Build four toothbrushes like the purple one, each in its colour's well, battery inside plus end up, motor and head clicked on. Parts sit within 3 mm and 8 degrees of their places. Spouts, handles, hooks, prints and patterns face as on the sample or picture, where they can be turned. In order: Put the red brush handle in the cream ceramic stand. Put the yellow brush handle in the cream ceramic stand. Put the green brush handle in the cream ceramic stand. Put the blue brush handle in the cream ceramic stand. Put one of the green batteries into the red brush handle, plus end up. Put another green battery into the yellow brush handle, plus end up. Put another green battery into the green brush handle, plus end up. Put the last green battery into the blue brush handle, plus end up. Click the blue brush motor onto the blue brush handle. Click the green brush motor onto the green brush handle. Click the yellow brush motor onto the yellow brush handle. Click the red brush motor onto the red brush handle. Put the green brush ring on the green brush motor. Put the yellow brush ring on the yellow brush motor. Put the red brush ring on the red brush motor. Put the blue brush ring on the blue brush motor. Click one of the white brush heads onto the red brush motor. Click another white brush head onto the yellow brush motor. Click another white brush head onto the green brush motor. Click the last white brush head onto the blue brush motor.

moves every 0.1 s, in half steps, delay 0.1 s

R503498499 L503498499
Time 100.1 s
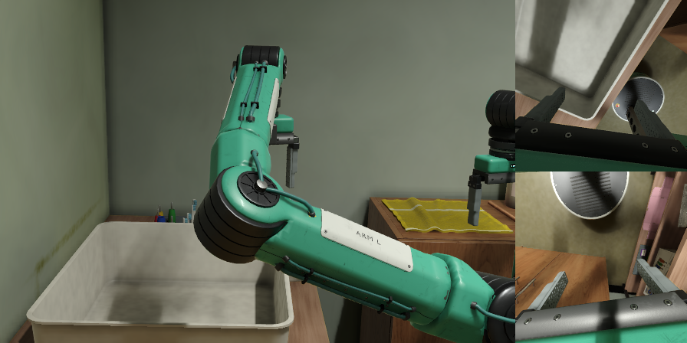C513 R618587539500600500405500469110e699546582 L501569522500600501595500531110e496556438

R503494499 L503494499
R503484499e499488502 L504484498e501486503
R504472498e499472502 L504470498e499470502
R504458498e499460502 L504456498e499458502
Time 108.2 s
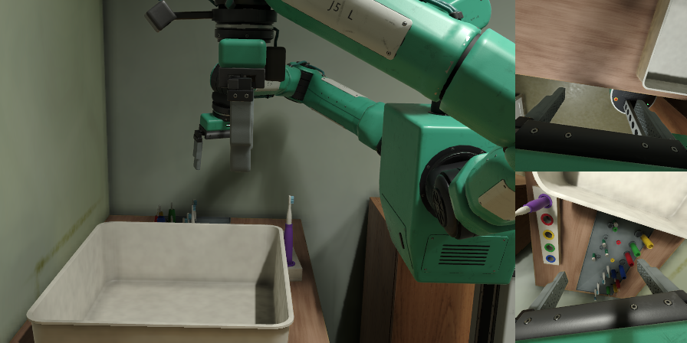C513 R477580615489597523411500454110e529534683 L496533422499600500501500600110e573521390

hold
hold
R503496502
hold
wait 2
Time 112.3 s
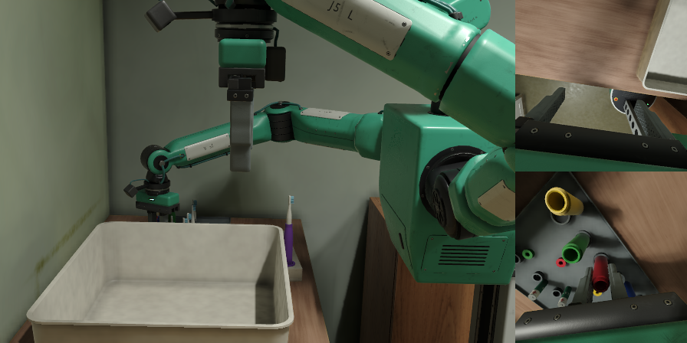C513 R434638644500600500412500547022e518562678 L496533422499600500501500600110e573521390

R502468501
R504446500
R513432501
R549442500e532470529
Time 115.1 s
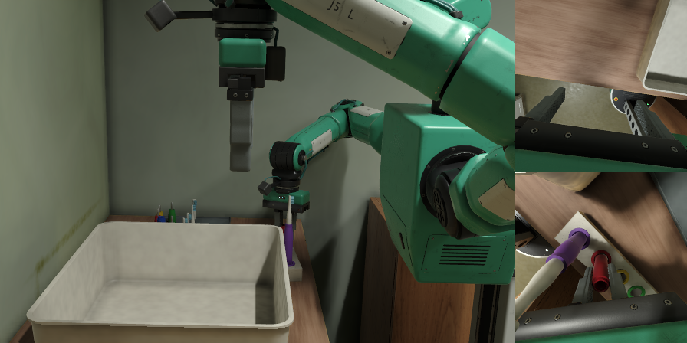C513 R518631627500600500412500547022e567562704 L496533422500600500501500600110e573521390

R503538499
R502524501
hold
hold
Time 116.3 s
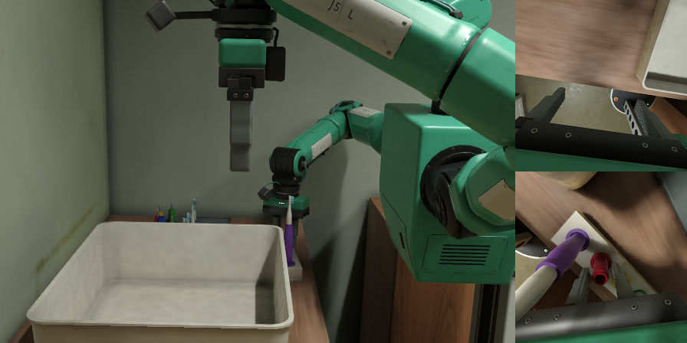C513 R518632627500600500412500547034e567563704 L496533422500600500501500600110e573521390

R489398503
R470400507
R442424514
R416456519e455482489
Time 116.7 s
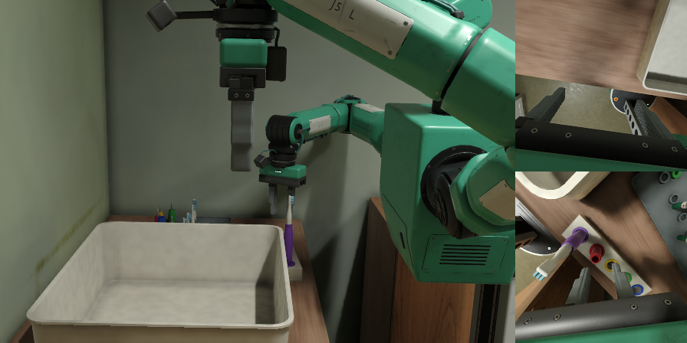C513 R514612628500600500412500547034e567559704 L496533422499600500501500600110e573521390

R399484520e440482482
R392498516
R391504506
R392506497
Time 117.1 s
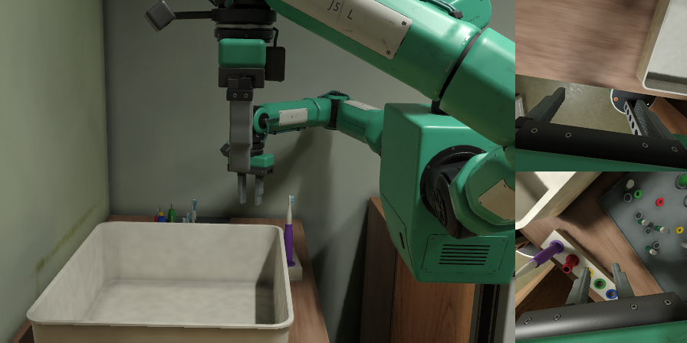C513 R493608632501600500412501547034e556556701 L496533422500600500501500600110e573521390

R391506487
R392508481e413490454
R392508477501500503503
R394506475
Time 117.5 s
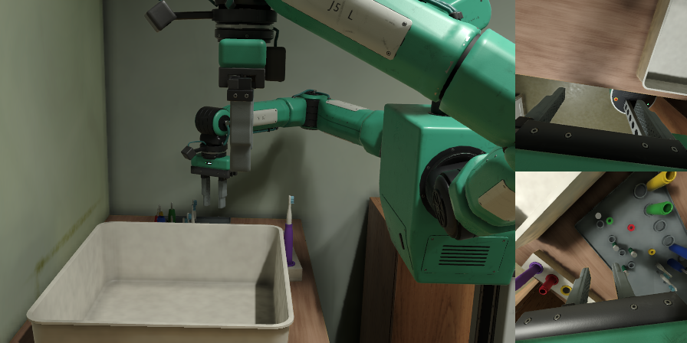C513 R469610629501600500412501547034e539555694 L496534422499600500501500600110e573521390

R394506475
R394506475
R394508475
R394508475
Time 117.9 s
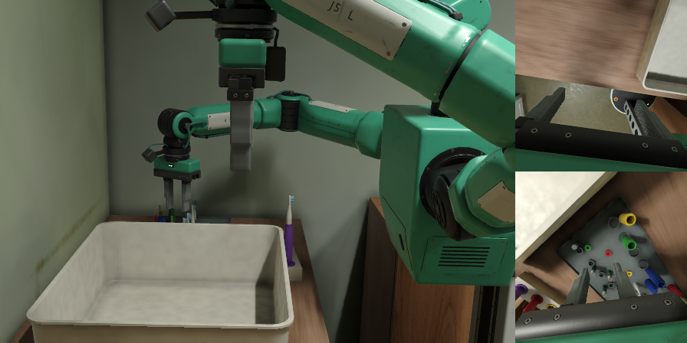C513 R447611624501600500412500547037e522555682 L496533422499600500501500600110e573521390

R406506478
R427504481
R453502488
hold
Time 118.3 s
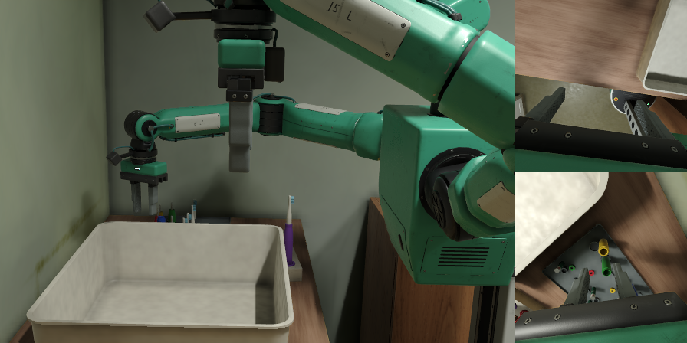C513 R428612620501600500412500547037e509556669 L496534422500600500501500600110e573521390

R497500501
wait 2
R502500501
hold
R502500501
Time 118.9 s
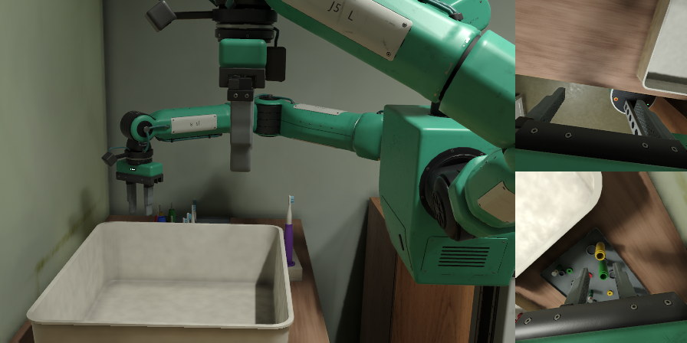C513 R427612620500600500412500547037e507556667 L496534422499600500501500600110e573521390

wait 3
R503498507 B500500501
R503498514500502500500e502492501 B500501503
R507498523e506494509 B499503506
R511498532500504500500 B499504509
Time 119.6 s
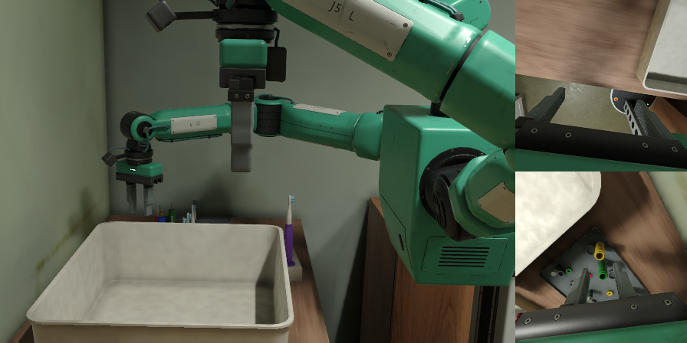C513 R427613620500600500412500547037e507556667 L496534421500600500500500600110e574521390

R515498540500506500500 B499505512
R516498550500506500500 B499506515
R516498559500506500500 B498507517
R520498564500508500500 B498508519
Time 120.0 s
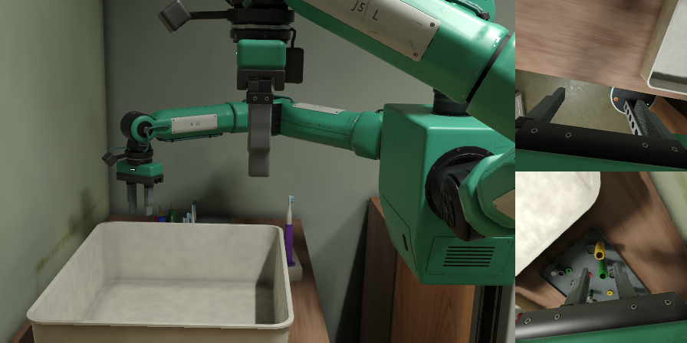C513 R427613620500600500412500548037e508555667 L501533416500600500497500600110e579521387

R521498569500508500500 B498509521
R522498575500508500500 B498510522
R522498575500510500500 B498510523
R523498577500510500500 B498510524
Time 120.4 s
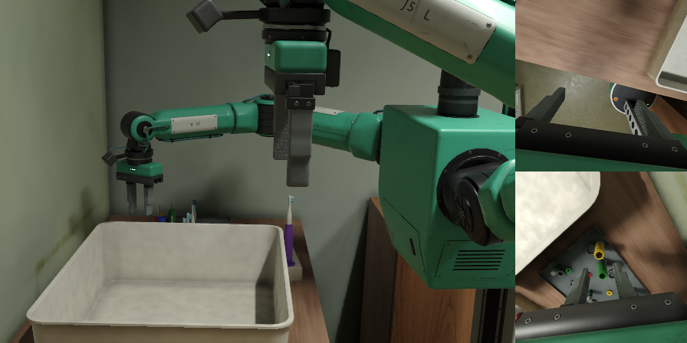C513 R427613620500600500412500547037e508556666 L510533406499600500491500600110e590521382

R523498577500510500500 B498509524
R523498577500508500500 B498509523
R522498572500508500500 B498509521
R520500566500508500500 B498509520
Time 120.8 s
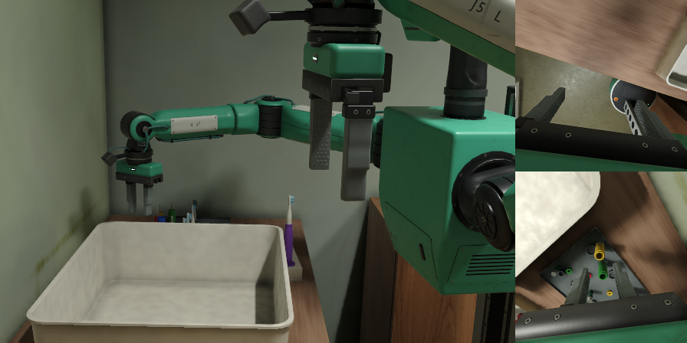C513 R427612620500600500412500547037e509557664 L520533396499600500484500599110e602521377

R517500560500508500500e525498525 B498508519
R516498554500506500500e526492523 B499507517
R514498546500506500500e519498519 B499505514
R510498537 B499504511
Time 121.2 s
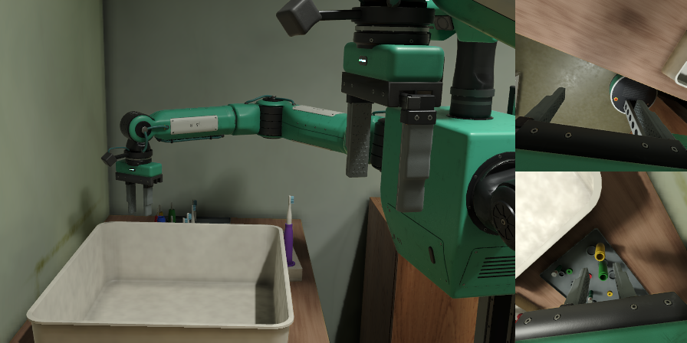C513 R427612620500600500412500547037e510556661 L529533388499600500479500598110e612521374

R508500526500502500500 B499503508
R507500516500502500500 B500502504
R503498507
hold
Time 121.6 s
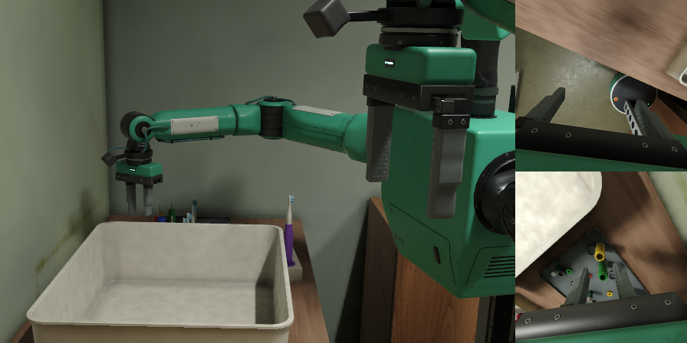C513 R427613620500600500412500547037e510557661 L533533385499600500477500597110e616520372

hold
hold
hold
hold
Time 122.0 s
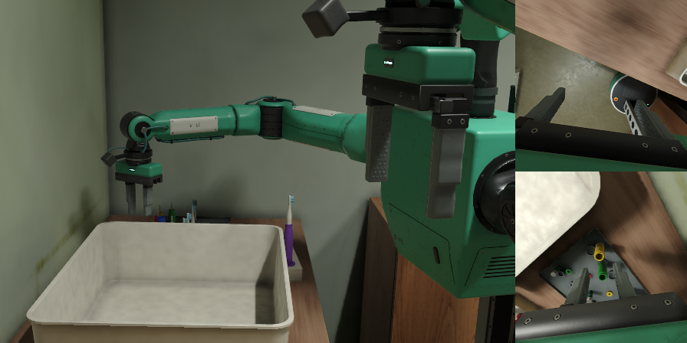C513 R427613620500600500412500547037e510557661 L533533385500600500476500597110e616520372

hold
R503504502500516500500e497514498
R503514502500530500500
R505538503500538500500
R505556503500536500500
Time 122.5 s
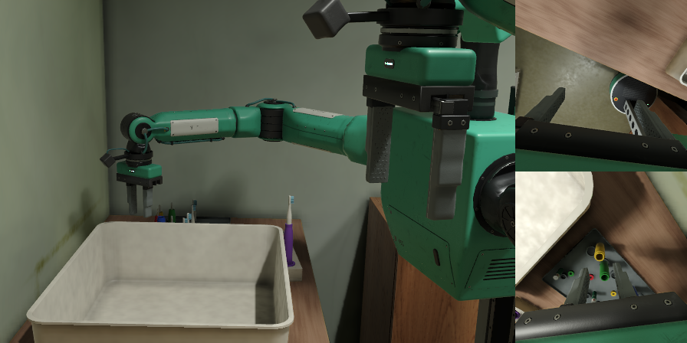C513 R427614620500600500416500554037e511559661 L533534385500600500476500597110e616521373

R505556503500522500500
R502542501500508500500
R503522499
hold
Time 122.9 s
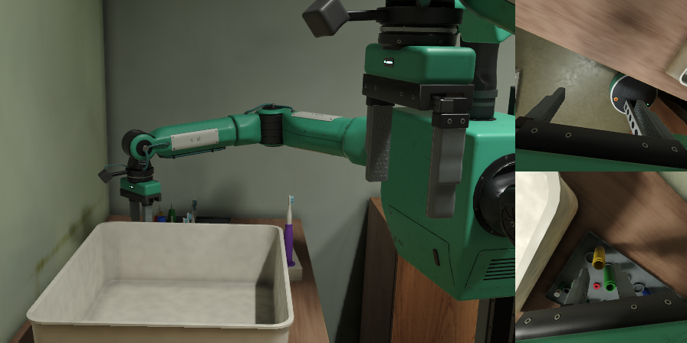C513 R427624621500600500428500570037e511562661 L533533385500600500476500597110e616521373

hold
hold
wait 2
R501496498
hold
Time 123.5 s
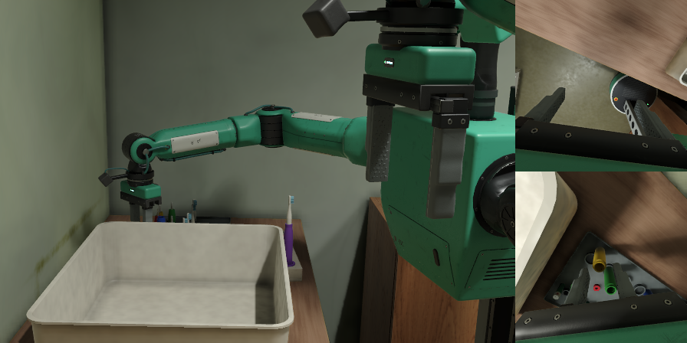C513 R427626620500600500428500570037e511562661 L533533385500600500476500597110e616521373

hold
hold
R504524498
R505550496
R505560499
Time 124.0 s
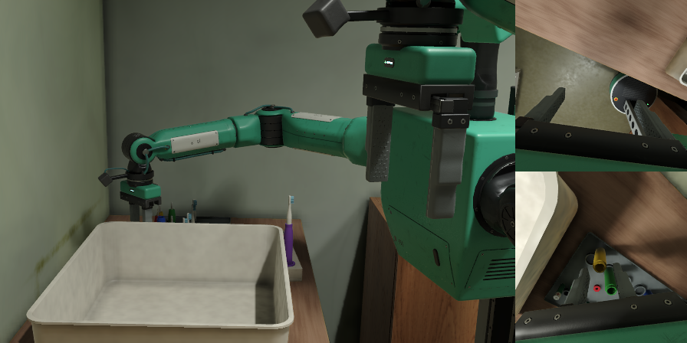C513 R427627620500600500428500570037e510563661 L533533385499600500476500597110e616521373

R503550499e493510493
R502530501
hold
hold
